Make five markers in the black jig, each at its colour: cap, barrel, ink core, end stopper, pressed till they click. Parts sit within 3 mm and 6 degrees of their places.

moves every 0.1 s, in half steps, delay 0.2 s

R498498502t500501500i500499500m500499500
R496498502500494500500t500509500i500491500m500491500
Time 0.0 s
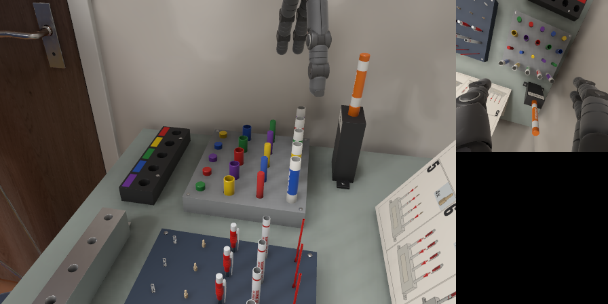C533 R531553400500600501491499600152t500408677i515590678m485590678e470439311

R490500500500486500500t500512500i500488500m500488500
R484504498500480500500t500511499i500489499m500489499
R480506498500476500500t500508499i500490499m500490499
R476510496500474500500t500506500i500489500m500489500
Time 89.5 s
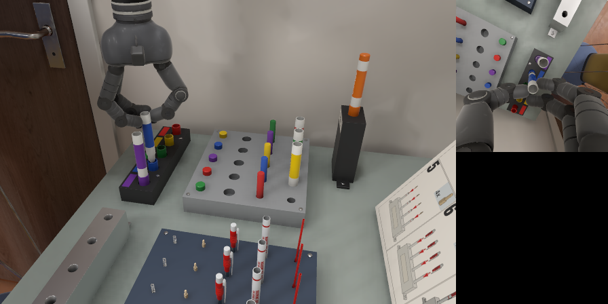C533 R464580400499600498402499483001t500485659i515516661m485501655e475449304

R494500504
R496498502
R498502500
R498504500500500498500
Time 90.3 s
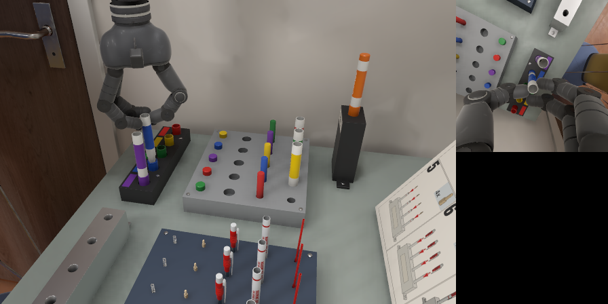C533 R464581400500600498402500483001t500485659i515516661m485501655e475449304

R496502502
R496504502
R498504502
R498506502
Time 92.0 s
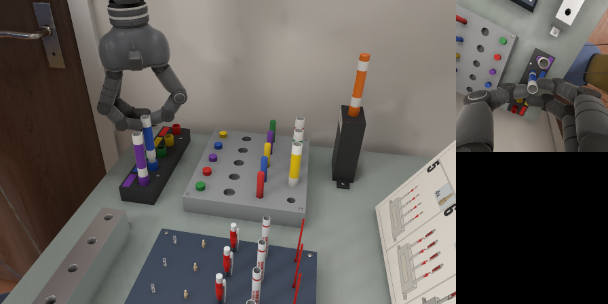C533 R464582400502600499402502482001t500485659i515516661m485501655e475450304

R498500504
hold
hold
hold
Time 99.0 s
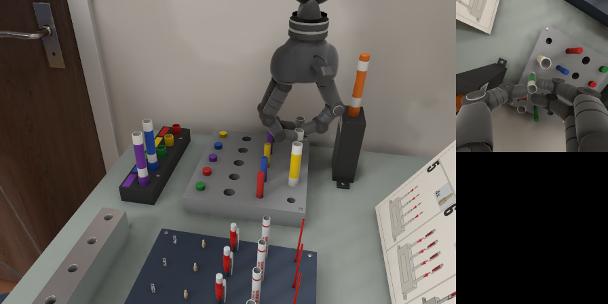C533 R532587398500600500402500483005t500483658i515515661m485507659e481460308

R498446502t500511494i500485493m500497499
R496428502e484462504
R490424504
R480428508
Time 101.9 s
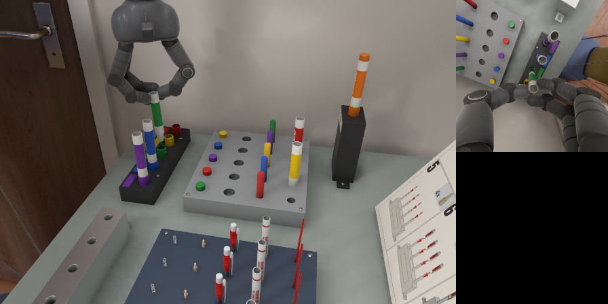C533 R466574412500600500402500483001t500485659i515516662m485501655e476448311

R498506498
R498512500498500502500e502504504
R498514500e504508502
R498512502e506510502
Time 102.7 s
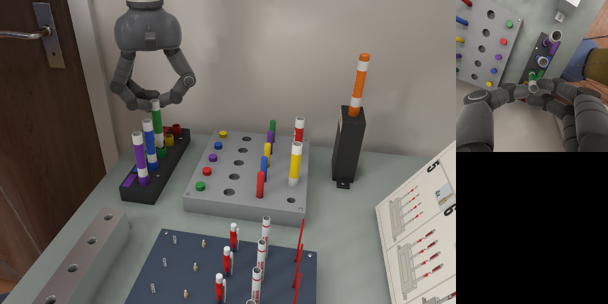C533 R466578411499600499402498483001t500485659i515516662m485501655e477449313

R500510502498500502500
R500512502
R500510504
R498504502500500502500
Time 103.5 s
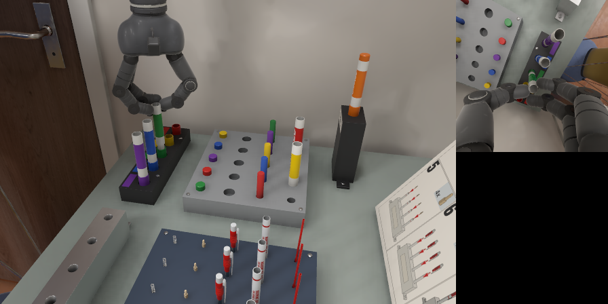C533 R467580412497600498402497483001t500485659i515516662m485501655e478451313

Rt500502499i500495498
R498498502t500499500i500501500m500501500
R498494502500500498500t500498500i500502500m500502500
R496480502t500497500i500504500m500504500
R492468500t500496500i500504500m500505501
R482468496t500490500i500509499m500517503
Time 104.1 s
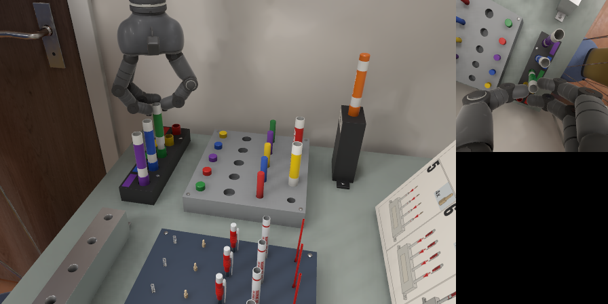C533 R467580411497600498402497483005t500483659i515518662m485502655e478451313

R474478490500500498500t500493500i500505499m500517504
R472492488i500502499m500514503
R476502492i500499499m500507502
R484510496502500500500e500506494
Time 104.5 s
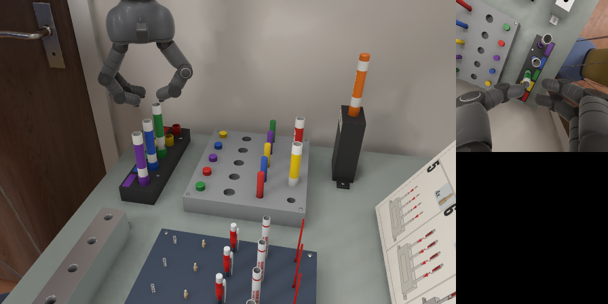C533 R463574410499600499401499483024t500475659i515525661m485518658e475447311

R492514500m500502501
R498516500
R500516502500498498500
R500520502
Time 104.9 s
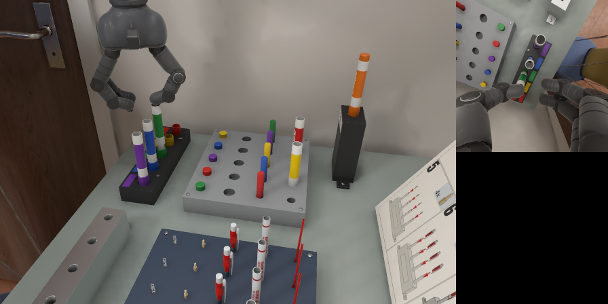C533 R461577409499600500401499483025t500476658i515524660m485523660e475448310

R500524500
R500526500
R500528500t500495506
R498518500
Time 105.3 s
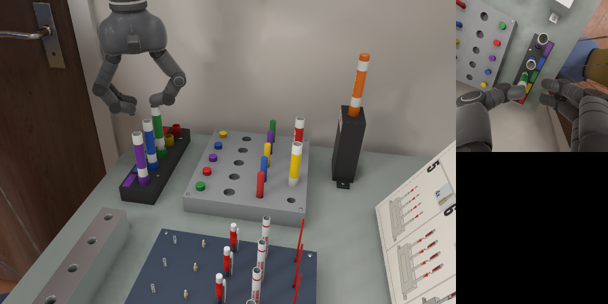C533 R461579409501600500402501482023t500478655i515524660m485523660e476449311

Rt500494507
Rt500493508
hold
R498510500t500492508
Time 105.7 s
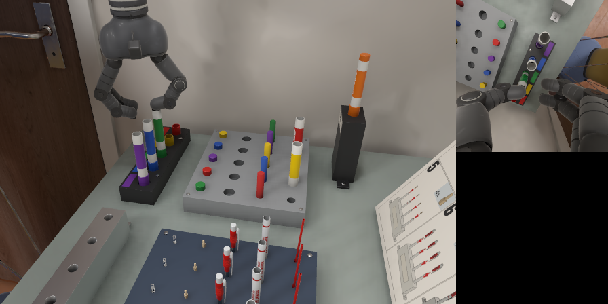C533 R461580409501600500402501482023t500478655i515524660m485523660e477450311

R498496500t500491509
R500476498
R510462496t500492507
R520456494t500497502e482476476
R536456488t500504496e482478470
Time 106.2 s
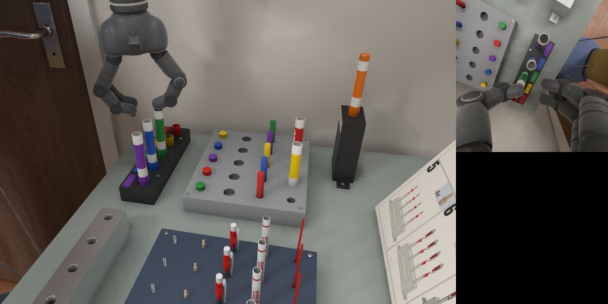C533 R462578409501600500402501482029t500472662i515524660m485523660e476449310

R554458485t500506495e484484466
R572464477t500505496e486490462
R584468473t500502498
R596472469
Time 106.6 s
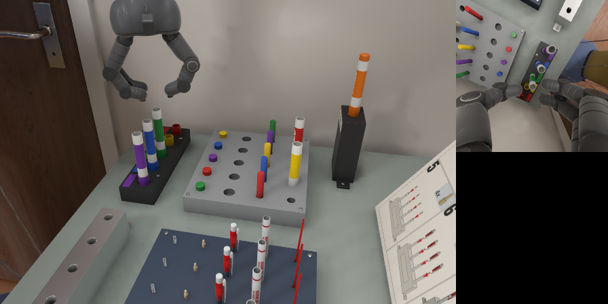C533 R469569406500600500402500482028t500473661i515524660m485523660e472444304

R602476469
R604482467e496502482
R604484467e496500488
R606484467e500502494
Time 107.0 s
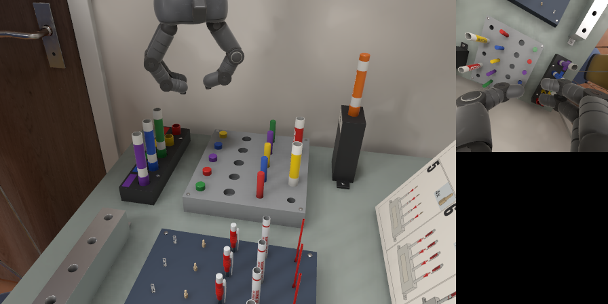C533 R489564400499600500402499482026t500475659i515524660m485523660e470444298

R606486467e504506500
R604490467e508508504
R594496469e510512508
R572506479e512514510
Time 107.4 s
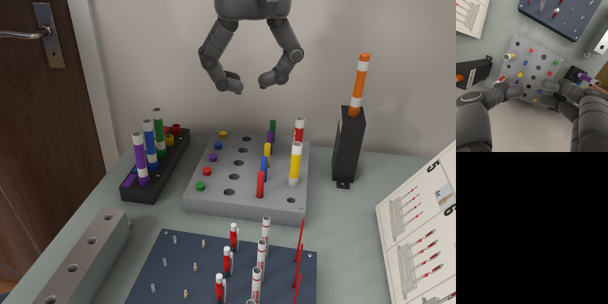C533 R512561392499600500402499482026t500475659i515524660m485523660e470444296

R544522489e514520508
R520550496e520532504
R504576500e526548502
R498590502e528556500
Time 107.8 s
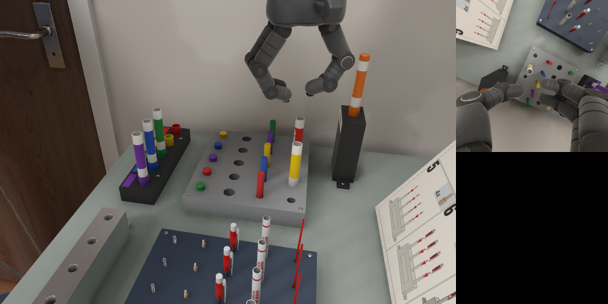C533 R529563387499600500402499482026t500475659i515524660m485523660e472446298

R498586502e528556500
R498566502e522542500
R496544502e514530500
R496520502
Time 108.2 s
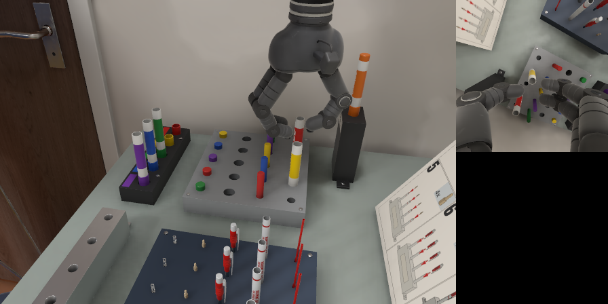C533 R530580387500600500402500482026t500475659i515524660m485523660e477456298

R496506502
hold
R498498502
hold
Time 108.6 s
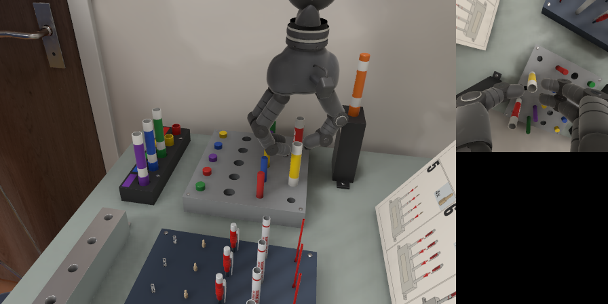C533 R529587387500600500402500482026t500475659i515524660m485523660e479459298

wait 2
Rt500505500i500495500m500495500
R498498502
Ri500495500m500495500
Rt500503500i500495500m500495500
Rt500503500i500495500m500495500
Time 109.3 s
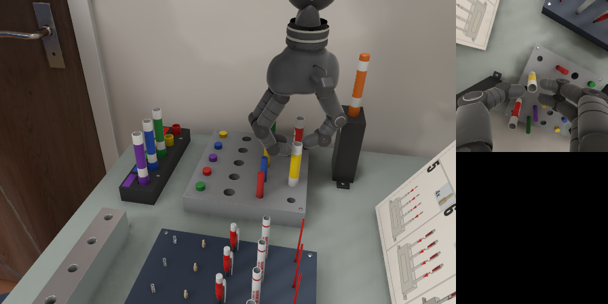C533 R529587387500600500402500482020t500478659i515521660m485520660e479460298

Rt500503500i500495500m500495500
Rt500504500i500495500m500495500
Rt500499500i500500499m500495500
Rt500498499i500501499m500495500
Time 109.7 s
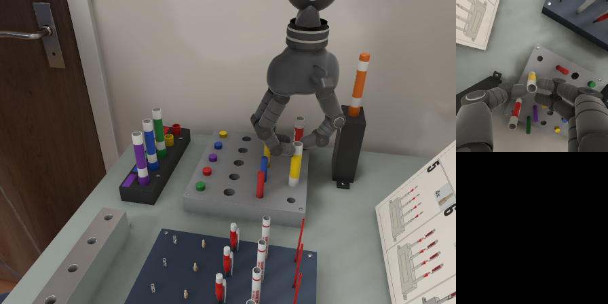C533 R529587387500600500402500482011t500481659i515516660m485514660e479460298

Rt500501499i500498499m500500499
Rt500507497i500494498m500498498
Rt500511495i500491496m500495496
Rt500512493i500489495m500492496
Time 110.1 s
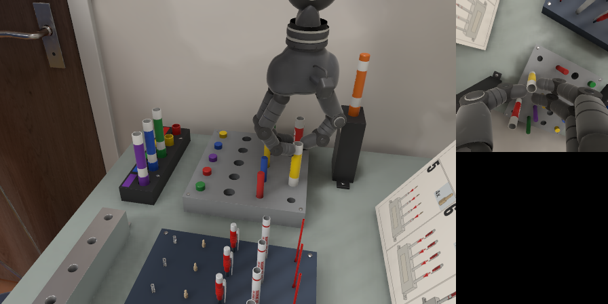C533 R529587387500600500402500482009t500481659i515516660m485509660e479460298

Ri500488494
R498488502t500511494i500486494
R498470502t500512493m500498499
R496448502i500485493
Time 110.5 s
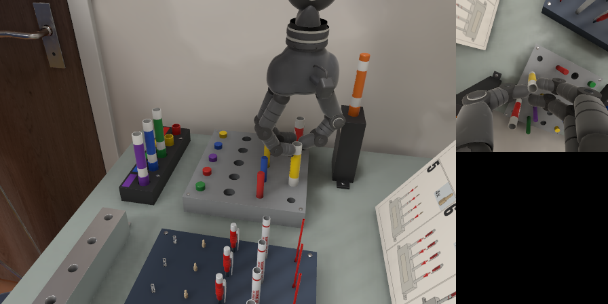C533 R529587387500600500402500482003t500484658i515516661m485503656e479460299

R494430502t500512493m500498500
R488426508
R478436514e484464506
R468450522
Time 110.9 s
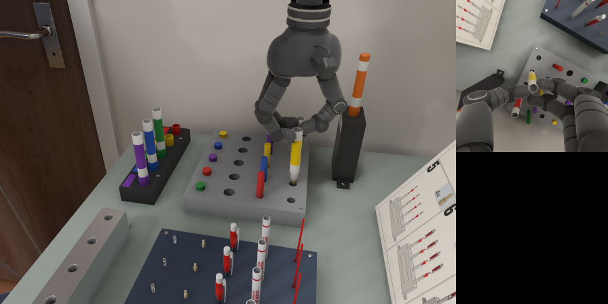C533 R529578387500600500402500482001t500485659i515516661m485501655e476455297

R456462529
R442474535
R429484543
R419492549
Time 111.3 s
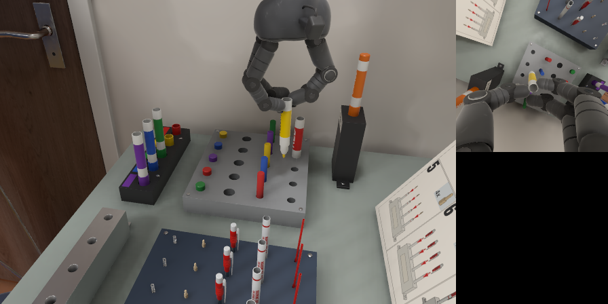C533 R523567391500600500402500482001t500485659i515516661m485500656e473448298

R409496557e502494524
R403498559e502492530
R399498561e504494532
R401498559e506498534
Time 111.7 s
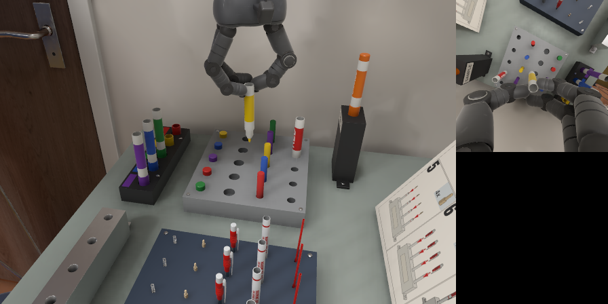C533 R507565400501600500402501482001t500485659i515516661m485500656e472446302

R403498559e507498540
R407502557i500483492e507500542
R415508553
R429518545
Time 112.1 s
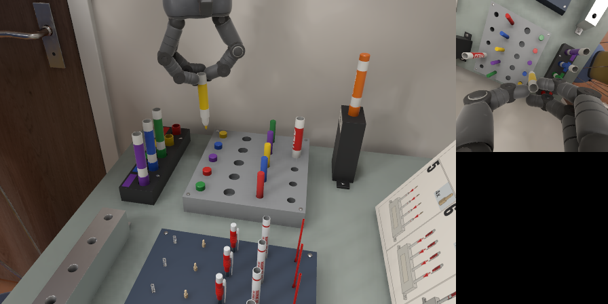C533 R486565412501600499402501482001t500485659i515516661m485500656e473443310

R444528535
R462534524
R480534512
R490524504
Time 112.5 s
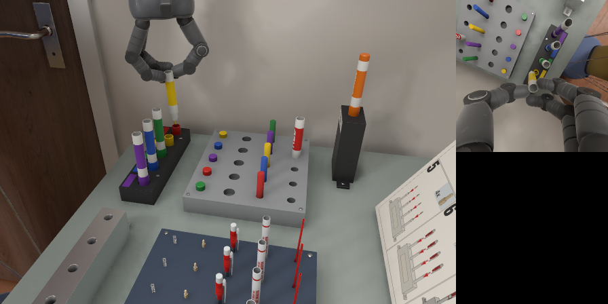C533 R471569422500600499402500482001t500485659i515516662m485500656e475445320

R496512502
R498502502
hold
hold
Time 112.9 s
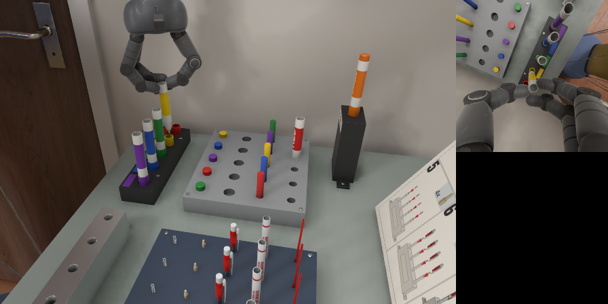C533 R469574423500600500402500482001t500485659i515516662m485500656e477449322

hold
R498502502t500511494i500483491
R498506500498502502500
R498510500
R498514502e506508500
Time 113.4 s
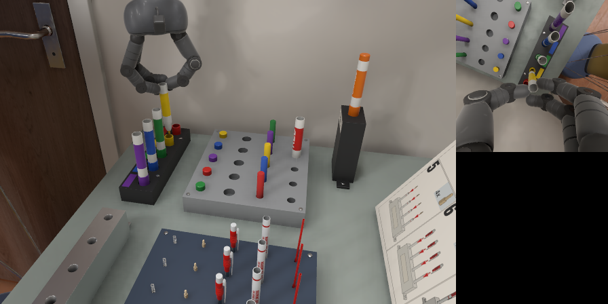C533 R469575423500600500402500482001t500485659i515516662m485500656e477449322

R498514502e506508498
R496510502e504508500
R496506502e504508498
R498506502e504508498
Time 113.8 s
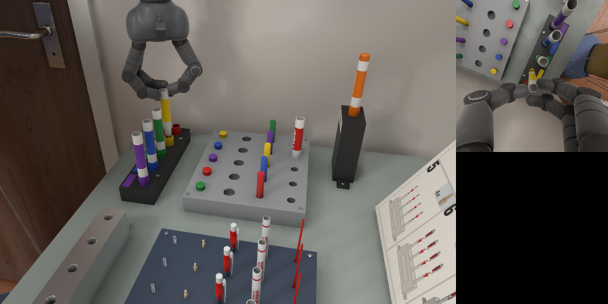C533 R469578423499600499401499483001t500485659i515516662m485500656e478450323

R500508502500500502500e506510500
R500510502
R500512502498500502500
hold
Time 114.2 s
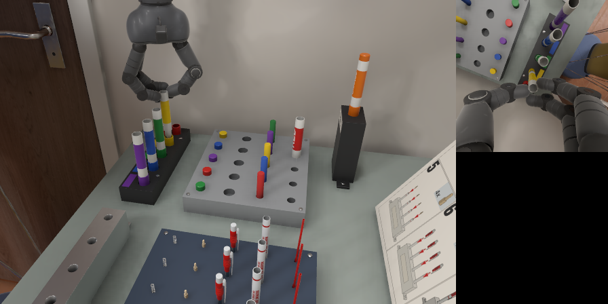C533 R469579423498600499401498483001t500485659i515516661m485500656e478451324

R498504502
hold
hold
hold
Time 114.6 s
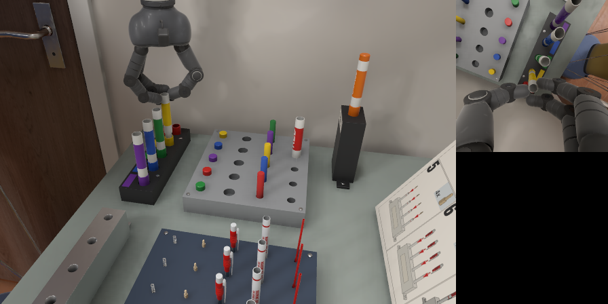C533 R469580423497600498401497483001t500485659i515516661m485500656e479452325

Rt500505497i500491496
R498500500t500500501i500499500
R498498500t500498500i500501500m500502500
R498494500t500497500i500503500m500503500
R496482500t500496499i500504499m500505500
R492468498502500498500t500493500i500507499m500513502
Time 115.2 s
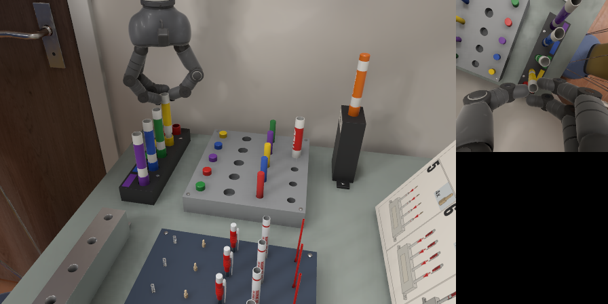C533 R469580423497600498401497483003t500483660i515517662m485501656e479452325

R482468494t500492499i500508499m500518503
R474478490t500495499i500503499m500516503
R474490490m500510502
R476502492m500505502
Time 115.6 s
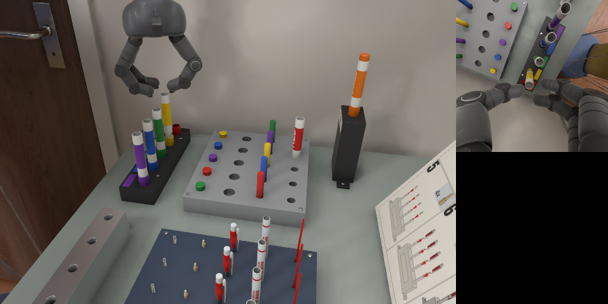C533 R467575422498600499401498483022t500476659i515525661m485516658e477449322

R484510496500500498500i500499500
R492516500
R498516500
R500516502
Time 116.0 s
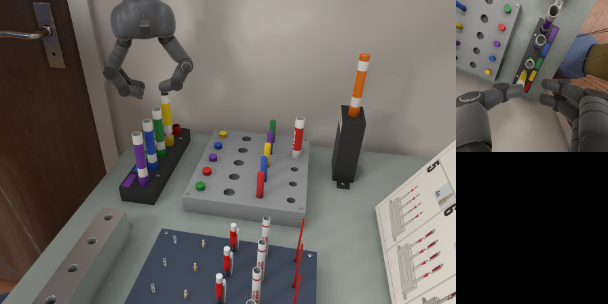C533 R463576420499600499401499483026t500475658i515524660m485523660e477449321

R500518502t500499502
R500522502500500500500t500498504
R500526500t500496505e508516500
R500528500t500495506
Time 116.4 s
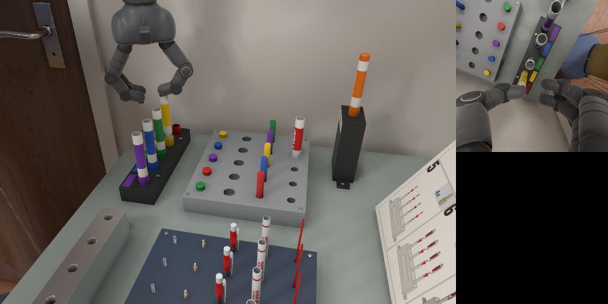C533 R463578420500600500401500483023t500478655i515524660m485523660e478450321

R500518502500500500500t500495506
Rt500494507
Rt500492508
hold
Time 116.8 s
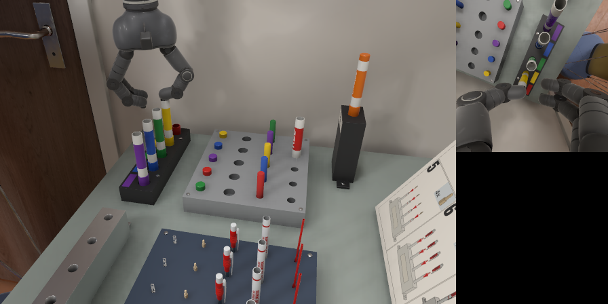C533 R464580420502600500401502483022t500479655i515524660m485523660e479451322

R498510500t500491509
R498494500t500490509
R500476500t500490509
R510464500t500491507
R520456498t500497502
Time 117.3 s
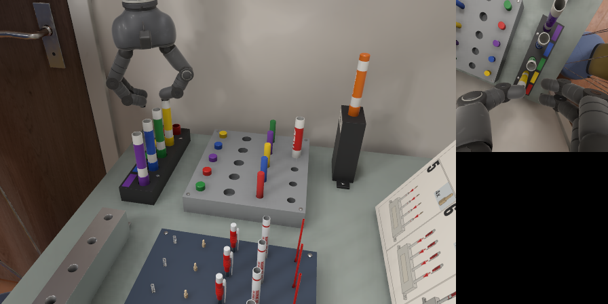C533 R464579420502600500401502483024t500476658i515524660m485523660e478451322

R538454494t500504496e486478474
R554458493t500506495e488482474
R574464491t500505495e490488476
R590468487e492492478
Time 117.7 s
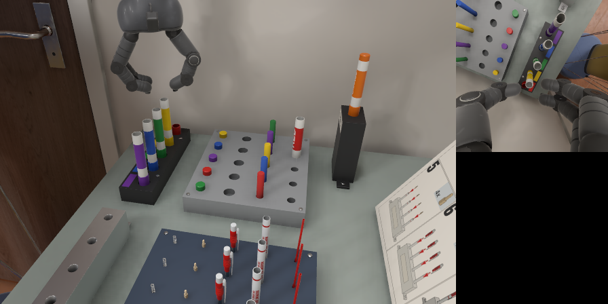C533 R469571419501600500401500483031t500470663i515524660m485523660e476446318

R604472485500500500500e496496482
R608478485e500500490
R608482485e502504498
R608484485e502504504
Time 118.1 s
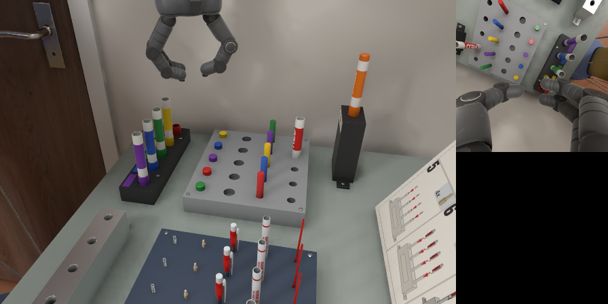C533 R487565416500600500401500483026t500475658i515524660m485523660e474444313

R608484485
R608488483
R606492485
R598496487e510510528
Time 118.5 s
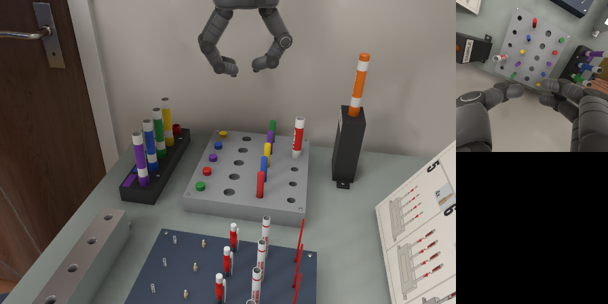C533 R511561413499600500401499483026t500475658i515524660m485523660e474444314

R574506491
R544520495
R518550498
R504576502
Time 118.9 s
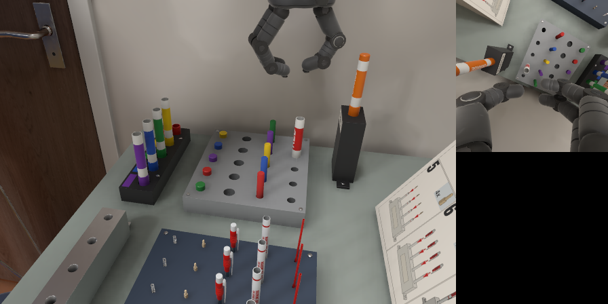C533 R531561410499600500401499483026t500475658i515524660m485523660e476446318

R498592502
R498588502
R498566502e518540506
R496542502
